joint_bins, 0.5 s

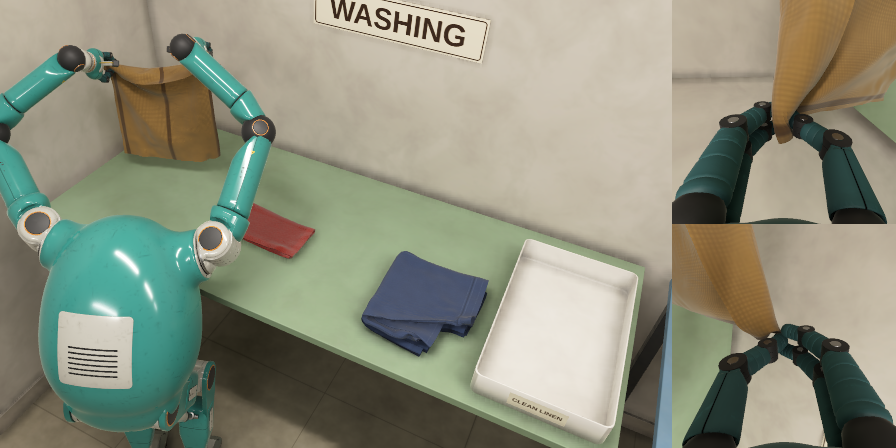R joints 153 51 -66 73 66 -91 51, 665 -90 469, 85 0 -52, 52 0 85, 0, tips 0 -4 145, 12 5 147, -12 0 147. L joints 148 75 -73 89 -105 78 -132, 670 224 408, 85 -4 -53, -53 -1 -85, 0, tips 0 8 146, 12 -5 147, -12 -4 148. Torso joints 316. Base. Camera -1011 -591 1297, 75 4 -66, 8 -100 3

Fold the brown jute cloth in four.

116 135 122 149 129 134 143 0 128 128 128 128 128 128 128 128 128 123 132 116 143 119 120 140 0 128 128 128 128 128 128 128 128 128 127 128 128 128
